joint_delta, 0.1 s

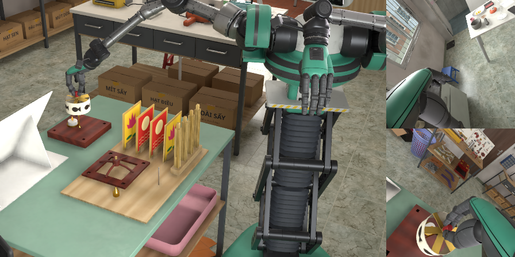R joints 51 121 -111 69 88 -29 77, -62 -859 181, -2 -2 -100, -35 -93 3, 6, tips 15 37 125, 23 56 125, 7 58 126, -10 43 56, -22 42 51. L joints 117 7 -87 81 -102 90 -107, 488 -92 483, 0 0 -100, -100 0 0, 96, tips 15 12 123, 21 -106 124, 4 -106 125, -13 -107 122, -28 -104 102. Torso joints 362. Base. Camera 1666 -299 1056, -86 -5 -50, -8 100 3

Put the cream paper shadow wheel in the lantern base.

R494490489502482514532494t500517494i498492497m499490495r500500500l500500500 L500501500501500500500500
